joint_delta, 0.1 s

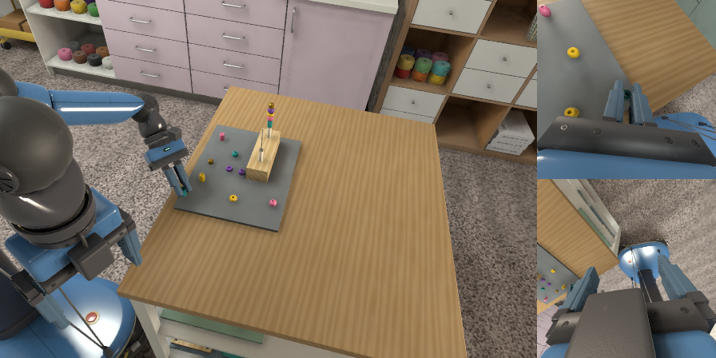R joints -35 38 77 0 -115 35, 533 106 344, 0 0 -100, 0 -100 0, 94. L joints 78 -7 75 48 -76 73, 294 441 54, 70 -17 -69, -24 -97 0, 14. Torso joints 845. Base. Camera 809 43 771, -37 58 -73, 80 60 7

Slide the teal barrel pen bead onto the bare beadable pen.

R500501499500501500500 L496499574496497599496 B500500500
